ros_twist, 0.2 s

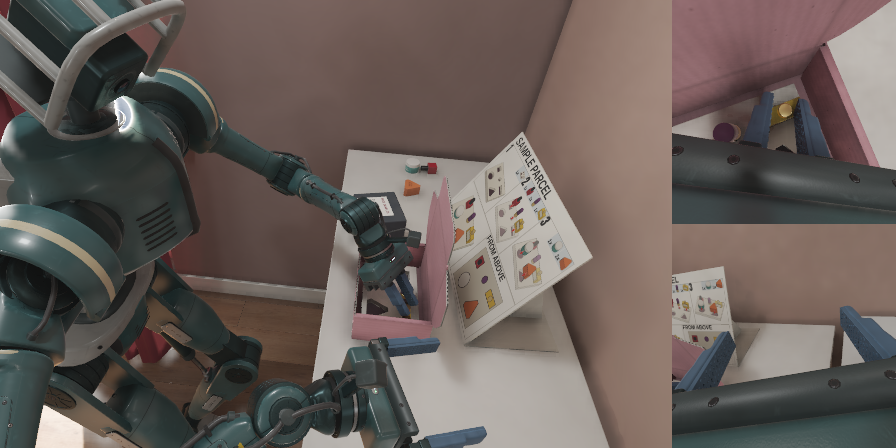R 556 -250 269, 92 34 -17, 35 -94 0, 110. L 546 53 56, 55 -34 -76, -53 -85 -1, 23. Base. Camera 423 -553 764, -4 76 -65, 99 9 5

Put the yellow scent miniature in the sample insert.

right_twist: {linear: {x: 0.000, y: 0.000, z: 0.000}, angular: {x: 0.00, y: 0.00, z: 0.00}}
right_gripper: {position: 0.110}
left_twist: {linear: {x: -0.002, y: -0.001, z: 0.081}, angular: {x: 0.00, y: 0.00, z: 0.00}}
left_gripper: {position: 0.023}
cmd_vel: {linear: {x: 0.000, y: 0.000}, angular: {z: 0.00}}
